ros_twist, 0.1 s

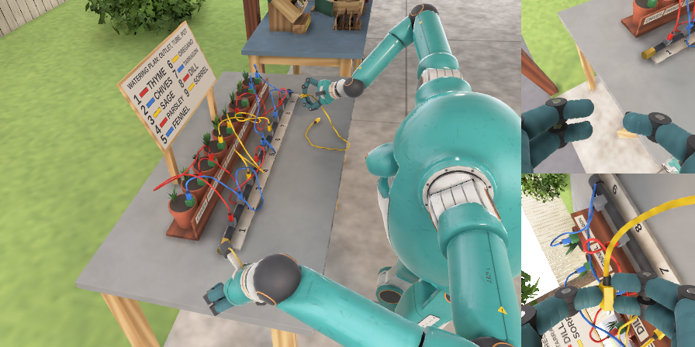R 455 -522 135, 82 -39 -42, -24 44 -87, 7, tips 0 -13 128, 12 11 131, -12 11 131. L 430 421 252, 54 -37 -76, -57 -82 0, 26, tips 0 22 130, 12 -21 131, -12 -21 131. Base. Camera 198 842 933, 25 -72 -65, -96 -25 -8

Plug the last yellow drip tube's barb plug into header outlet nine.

right_twist: {linear: {x: 0.046, y: -0.050, z: 0.019}, angular: {x: -1.83, y: 0.49, z: 0.48}}
right_gripper: {position: 0.000}
right_thumb: {thumb_x: 0.000, thumb_y: 0.000, thumb_z: 0.000}
right_index: {index_x: 0.000, index_y: 0.000, index_z: 0.000}
right_middle: {middle_x: 0.000, middle_y: 0.000, middle_z: 0.000}
left_twist: {linear: {x: 0.000, y: 0.000, z: 0.000}, angular: {x: 0.00, y: 0.00, z: 0.00}}
left_gripper: {position: 0.026}
left_thumb: {thumb_x: 0.000, thumb_y: 0.000, thumb_z: 0.000}
left_index: {index_x: 0.000, index_y: 0.000, index_z: 0.000}
left_middle: {middle_x: 0.000, middle_y: 0.000, middle_z: 0.000}
cmd_vel: {linear: {x: 0.000, y: 0.000}, angular: {z: 0.00}}
